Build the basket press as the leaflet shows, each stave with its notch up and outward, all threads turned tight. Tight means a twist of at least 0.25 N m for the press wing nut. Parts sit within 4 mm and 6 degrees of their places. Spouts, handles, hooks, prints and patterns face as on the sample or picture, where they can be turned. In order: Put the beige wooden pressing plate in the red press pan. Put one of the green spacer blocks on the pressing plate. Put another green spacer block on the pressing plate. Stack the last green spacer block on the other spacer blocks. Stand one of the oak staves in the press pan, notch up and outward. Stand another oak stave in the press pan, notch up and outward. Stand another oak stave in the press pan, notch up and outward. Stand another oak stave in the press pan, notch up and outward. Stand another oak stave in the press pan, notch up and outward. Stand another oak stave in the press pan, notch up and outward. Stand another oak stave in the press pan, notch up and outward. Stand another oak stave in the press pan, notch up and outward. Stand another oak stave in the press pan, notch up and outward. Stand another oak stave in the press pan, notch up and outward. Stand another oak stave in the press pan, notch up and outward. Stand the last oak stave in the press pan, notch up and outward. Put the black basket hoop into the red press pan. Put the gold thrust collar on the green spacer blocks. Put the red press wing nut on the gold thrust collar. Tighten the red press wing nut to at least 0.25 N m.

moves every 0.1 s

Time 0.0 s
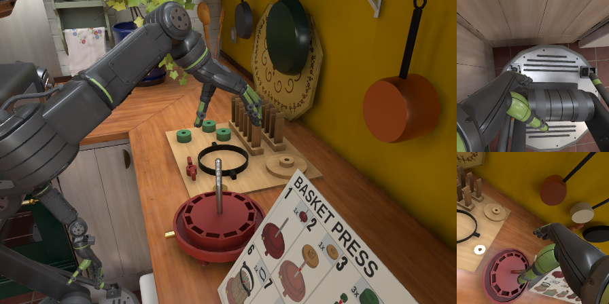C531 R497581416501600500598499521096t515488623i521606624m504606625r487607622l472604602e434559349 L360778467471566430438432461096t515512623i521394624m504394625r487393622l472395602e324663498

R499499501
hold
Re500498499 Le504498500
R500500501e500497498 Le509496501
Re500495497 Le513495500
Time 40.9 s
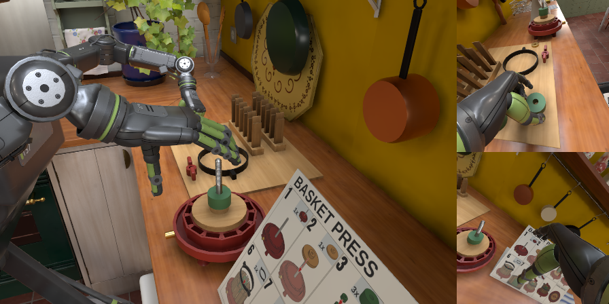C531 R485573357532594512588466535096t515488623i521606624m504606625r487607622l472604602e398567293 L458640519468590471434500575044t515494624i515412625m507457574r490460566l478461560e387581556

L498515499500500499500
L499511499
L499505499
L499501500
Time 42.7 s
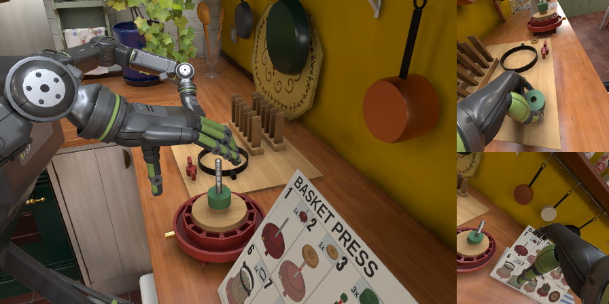C531 R485573357531594512588466535096t515488623i521606624m504606625r487607622l472604602e398567293 L458645519469591472433500575030t515485624i515424625m507457573r490460565l479461559e388582556

Lm500500497r500500497l501500497
Lt502477496i503523495m500500497r500500497l501499497
L499497499m500500497r500500497
L499491499m500500497r500500497l500500498
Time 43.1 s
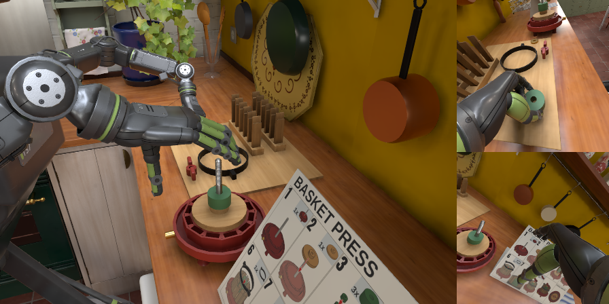C531 R485573357531594512588466535096t515488623i521606624m504606625r487607622l472604602e398567293 L458645519469591472433500575028t515484624i515425625m507456569r490460561l479460555e387582556

L500483497m500500497r500500497l500500498e500494501
L502476487
L505471474m500500497r500499498l500499498
L509470460
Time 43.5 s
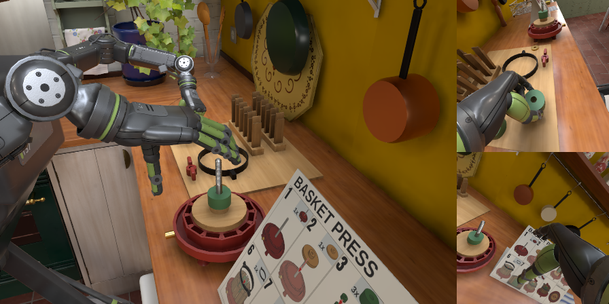C531 R485573358532594512588466535096t515488623i521606624m504606625r487607622l472604602e398567293 L459637515469591472433500575028t515484624i515426625m507456566r490460558l479460553e388579556

L512470449
Re500501500 L513472443m500499499r499499499l500499499e526493492
L514474442e530491489
L514475443e533491486
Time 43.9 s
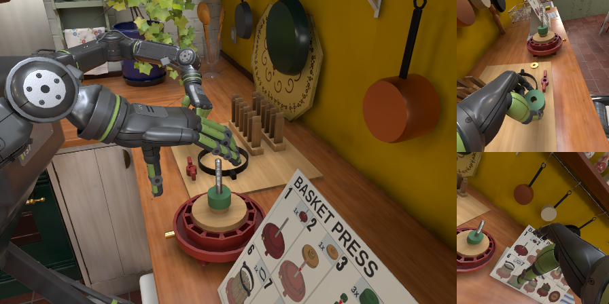C531 R485574357531594512588466535096t515488623i521606624m504606625r487607622l472604602e398567293 L467624491469591472433500575029t515484624i515426625m507456563r490459557l478459551e398577553

L513475443499500500500r500498499e536490482
L513475443e537489479
L513475442e538487475
L513474442e537485472
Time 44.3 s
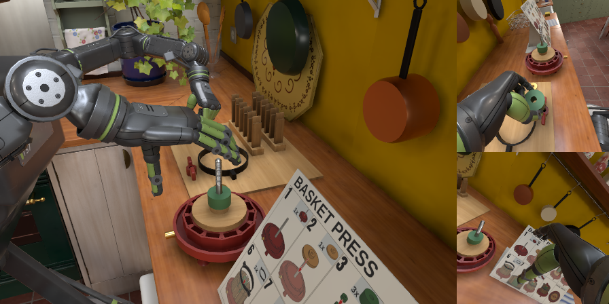C531 R485573357532594512588466535096t515488623i521606624m504606625r487607622l472604602e398567293 L474614466468591472434500575029t515484624i515426625m507455563r490457556l478459551e414572545

L513475443e536484468
L513474444e534484465
L513475444e532483461
L513475443e530482457
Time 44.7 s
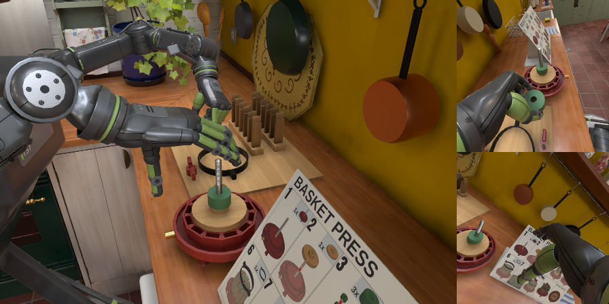C531 R485574357531594512588466534096t515488623i521606624m504606625r487607622l472604602e398567293 L481603442468591472434500575029t515484624i515426625m507455563r490457556l478459551e430564530

L513475443e527483454
L513475444e524484451
L512476445e520486449
L511479449e516489450
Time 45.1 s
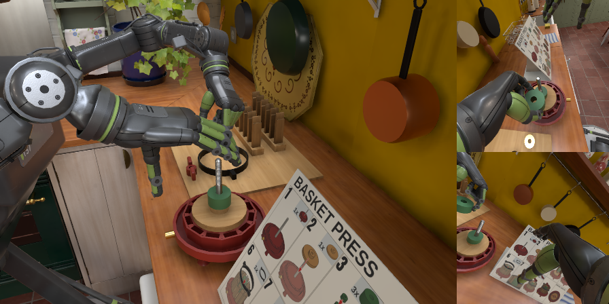C531 R485574357531594512588466534096t515488623i521606624m504606625r487607622l472604602e398567293 L488593417468591472434500575029t515484624i515426625m507455563r490457556l478459551e442557509

L510484457e512493455
L507493470
L504500482
L501502493
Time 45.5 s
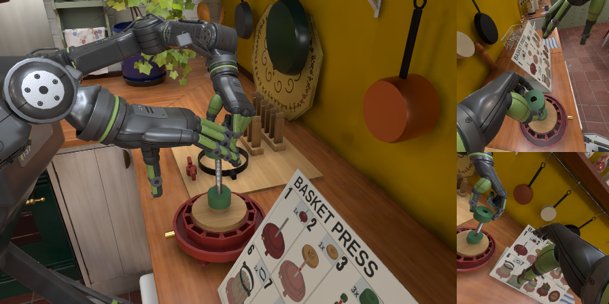C531 R485574357531594512588466534096t515488623i521606624m504606625r487607622l472604602e398567293 L493590402469591472433500575029t515484624i515426625m507455563r490457556l478459551e446556495

L499500499
hold
hold
hold
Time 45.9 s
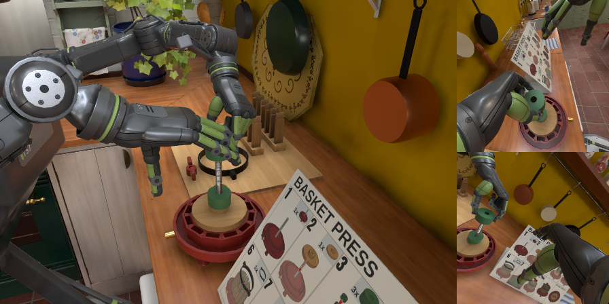C531 R485573357532594512588466535096t515488623i521606624m504606625r487607622l472604602e398567293 L493590402469591472433500575029t515484624i515426625m507455563r490457556l478459551e446556494

hold
L499499502
L499499503
hold
hold
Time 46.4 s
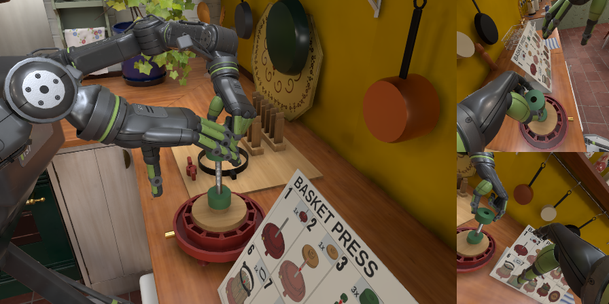C531 R485574357531594512588466534096t515488623i521606624m504606625r487607622l472604602e398567293 L493590402469591472433500575029t515484624i515426625m507455563r490457556l478459551e446556495

hold
L498503502
L498507502
L498509502
L498510501
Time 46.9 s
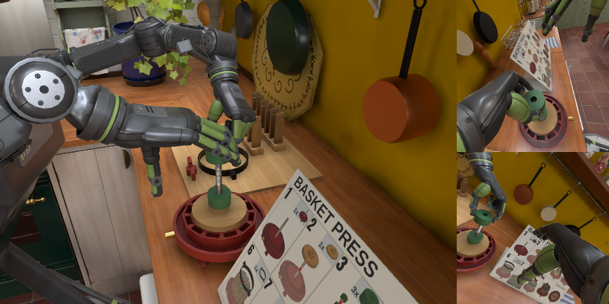C531 R485574357531594512588466534096t515488623i521606624m504606625r487607622l472604602e398567293 L493593402469591472433500574029t515484624i515426625m507455563r490457556l478459551e446557495

L498513501
L499517501
L499524502e502511501
L498530502e502513502
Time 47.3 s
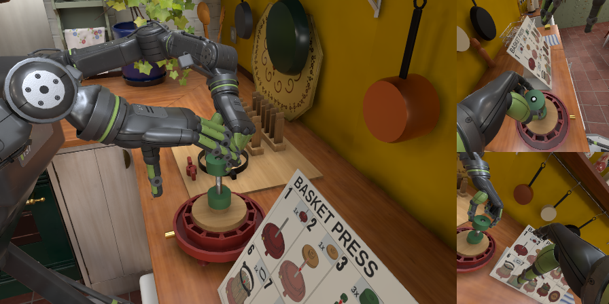C531 R485574357531594512588466534096t515488623i521606624m504606625r487607622l472604602e398567293 L493601402469591472433500575028t515484624i515425626m507455563r490457556l478459551e447561496

L498531502e503514500
L499527502
L498520502
L499511502
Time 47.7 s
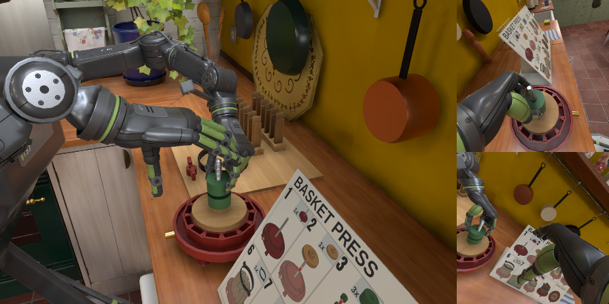C531 R485574357531594512588466534096t515488623i521606624m504606625r487607622l472604602e398567293 L492613402469591472433500575028t515484625i515425626m507455563r490457556l478459551e448566497

L499504502
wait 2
Lt501489499i501512498
Lt500501500i500501500
Lt500502500i500498500
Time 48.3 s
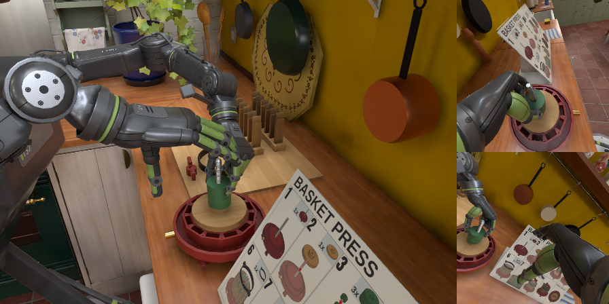C531 R485574357532594512588466534096t515488623i521606624m504606625r487607622l472604602e398567293 L493614402469591472433500575030t515484625i515424626m507455563r490457556l478459551e448567497

Lt500504500i500496500
L498499501t500510500i500490500m500501503r500501502l500501501
Li500489500m500500506r500503503l501503503
Lt500505500i500493500m500501507r500502506l500502505
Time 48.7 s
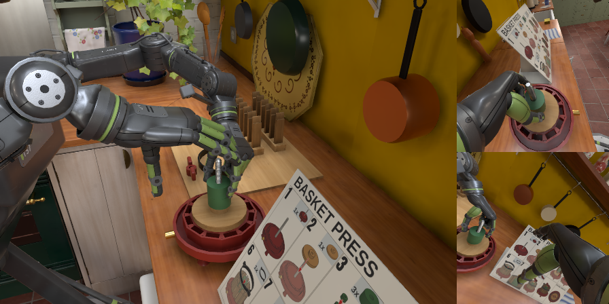C531 R485574357531594512588466535096t515488623i521606624m504606625r487607622l472604602e398567293 L492614402469591472433500575043t515493625i515414626m507456566r490459558l478460552e448567497

Lm500500506r500501504l500501503
Lm500500505l500500502
L499499501i500501500r500500502l501500502
L501494502
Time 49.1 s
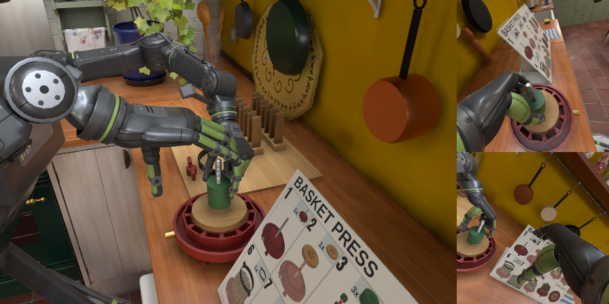C531 R485574357531594512588466534096t515488623i521606624m504606625r487607622l472604602e398567293 L492614402469591472433500575045t515494625i515412626m507456573r490460562l478461556e448567497

L504486505r500500502l501500502
L506479514r500500502l500500502
L507476528r500500502
L504482544500498500500r500500502e491491529
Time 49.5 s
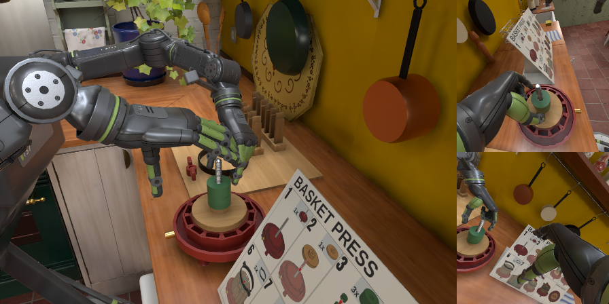C531 R485574357531594512588466534096t515488623i521606624m504606625r487607622l472604602e398567293 L495607408469591472433500574044t515494625i515413626m507456574r490460565l478461559e447565500

L499495558500497500500l500500501
L495506566500496500500
L493512568500495500500
L493513567500495500500e472508548
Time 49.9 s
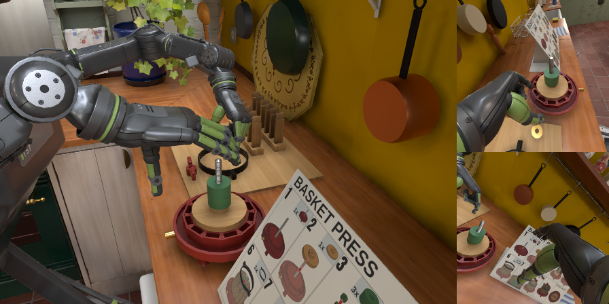C531 R485573357532594512588466535096t515488623i521606624m504606625r487607622l472604602e398567293 L493608435471591470429501570044t515494625i515413626m507456574r490460566l478461560e437567521

L493513566500495500500
L493513566501495500500
L493514567501494501500
L493514567500494501500e467509531
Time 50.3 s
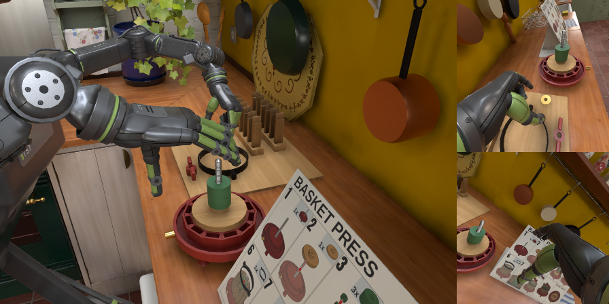C531 R485573357532594512588466534096t515488623i521606624m504606625r487607622l472604602e398567293 L489614463474591468423500564044t515494625i515413626m507456574r490460566l478461560e422571539

L493514566500495500500
L493514566500495500500
L493514566500495500500
L493513566501495501500e473506515
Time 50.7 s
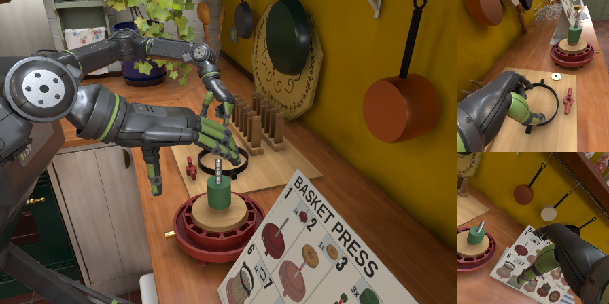C531 R485573357531594512588466535096t515488623i521606624m504606625r487607622l472604602e398567293 L486620488476591465419501558044t515494625i515413626m507456574r490460566l478461560e407576549

L493513566501494501500e477503512
L493513566500494500500
L493514566500495500500
L494514562500496500500
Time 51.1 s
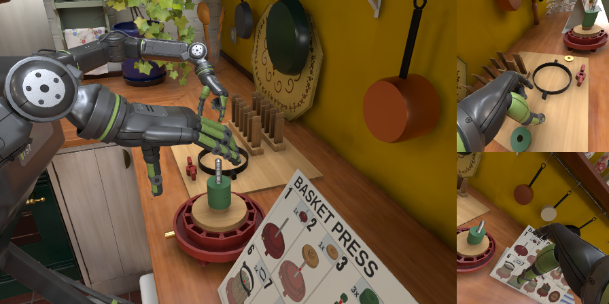C531 R485573357532594512588466535096t515488623i521606624m504606625r487607622l472604602e398567293 L482627520479591463414500550044t515494625i515413626m507456574r490460566l478461560e397578553

L494515555501497500500
L495515543501498500500
L497515527
L498511513
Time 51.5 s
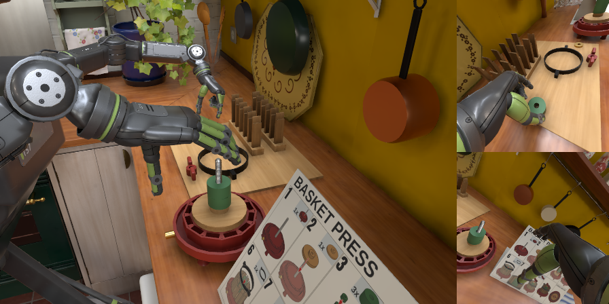C531 R485573358532594512588466535096t515488623i521606624m504606625r487607622l472604602e398567293 L479634539480591462412500548044t515494625i515413626m507456574r490460566l478461560e397581553

hold
L499499500
hold
hold
hold
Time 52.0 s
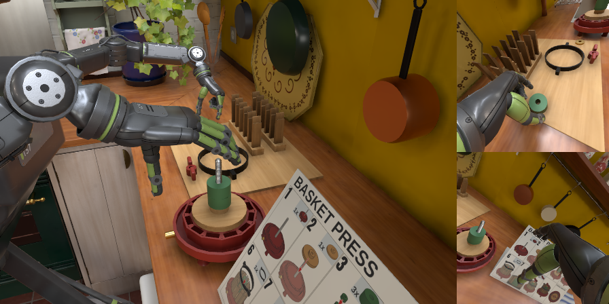C531 R485573357531594512588466535096t515488623i521606624m504606625r487607622l472604602e398567293 L479635540480591463412500548044t515494625i515413626m507456574r490460566l478461560e397581553

hold
L500499497
hold
L499499498500499500500
hold
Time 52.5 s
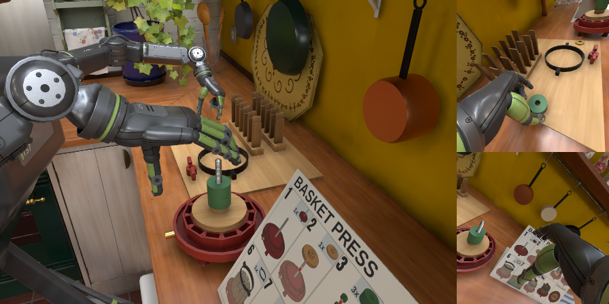C531 R485573357531594512588466535096t515488623i521606624m504606625r487607622l472604602e398567293 L480635539480591463412500547044t515494625i515413626m507456574r490460566l478461560e397581553

hold
L498504499
L498510497
L498515497e502501499
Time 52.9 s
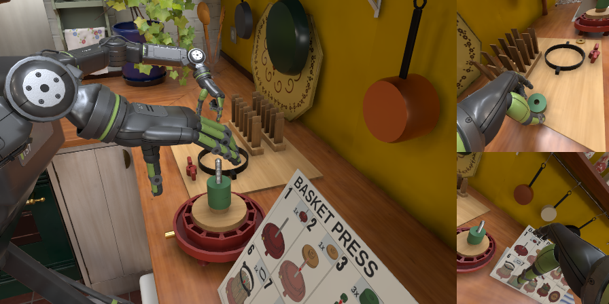C531 R485573357532594512588466535096t515488623i521606624m504606625r487607622l472604602e398567293 L479638539480591463412500547044t515494625i515413626m507456574r490460566l478461560e397582553

L499516497
L499514499
L499511499
L499505500
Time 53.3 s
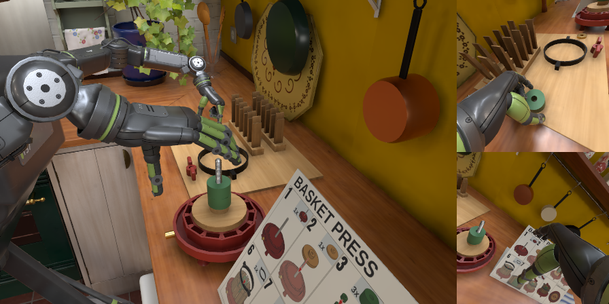C531 R485573358531594512588466535096t515488623i521606624m504606625r487607622l472604602e398567293 L479644538480591463412500547044t515494625i515413626m507456574r490460566l478461560e398583553

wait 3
Lt500497500i500503500
hold
Lt500497500
Lt500497500i500503500
hold
Lt500497500i500503500
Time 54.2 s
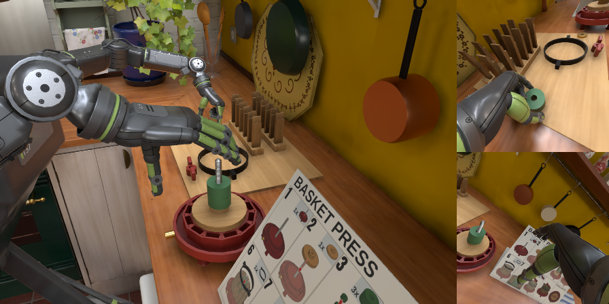C531 R485573357532594512588466535096t515488623i521606624m504606625r487607622l472604602e398567293 L479644538480591463412500547037t515489625i515418626m507456574r490460566l478461560e398583553

Lt500497500i500504500
Lt500497500i500504500
Lt500497500i500505500
L499499499t500497500i500505500
Lt500496500i500506500
Lt500496500i500507500
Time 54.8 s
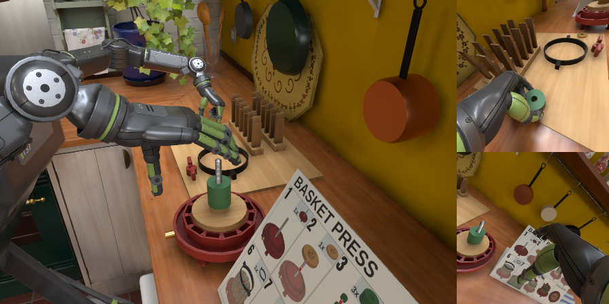C531 R485573357531594512588466535096t515488623i521606624m504606625r487607622l472604602e398567293 L479644538480591463412500547030t515486625i515424626m507456574r490460566l478461560e398583553

Li501506499
Lt501487498i502513497m500500498r500500498l501499498
Lt502478496i503520495m500500497r500500497
Lt502477495i502521494m500500497r500500497l501499497
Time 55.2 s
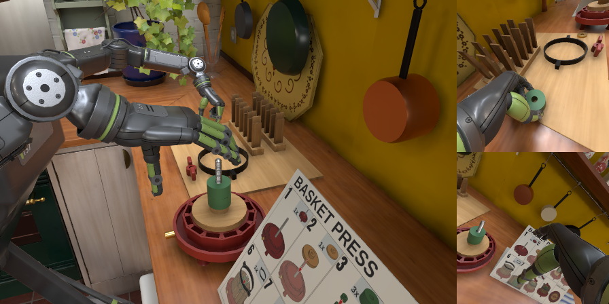C531 R485573357531594512588466535096t515488623i521606624m504606625r487607622l472604602e398567293 L479645538480591463412500547028t515484625i516427626m507456571r490460564l479460558e398583553

Lt502476495i502523494m500500497r500500497
Lm500500497r500500497l500500498
L499497499t502477495m500500497r500500497l500500498
L499490499m500500497r500500497l500500498
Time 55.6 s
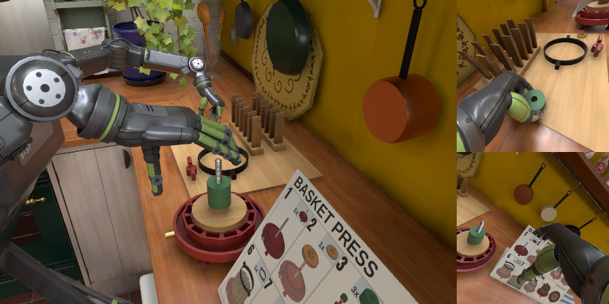C531 R485573358531594512588466535096t515488623i521606624m504606625r487607622l472604602e398567293 L479644538480591463412500547027t515484624i515427625m507456568r490460560l479460555e398583553

L499482497
L500473487m500500497r500499497l500499498
L502466475
L503463461
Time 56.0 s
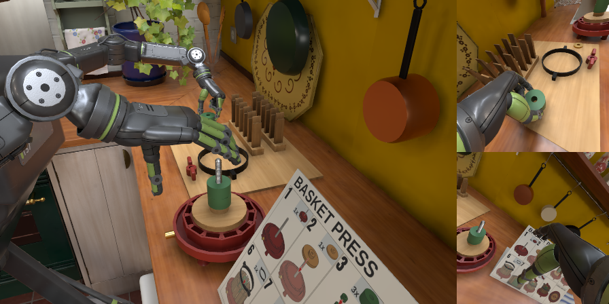C531 R485573358531594512588466535096t515488623i521606624m504606625r487607622l472604602e398567293 L480632531480591463412500547027t515484624i515427625m507456564r490459557l478459553e396580554

L504462451m500499498r499499499l500499498
Re501500501 L505462445e507488498
L505463444e510487496
L504464444499501500500t501477495r500498499e516488493
